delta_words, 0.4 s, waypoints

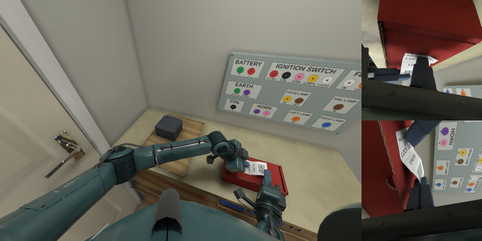R 331 467 220, 49 9 86, -14 -97 18, 0. L 267 474 263, 70 71 3, 17 -20 96, 0. Base. Camera 553, 0 66 75, 100 0 0

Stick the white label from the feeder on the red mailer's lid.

R right 1 near 1 tipaway 0 open 12 L left 2 down 9 tipleft 1 B500500500
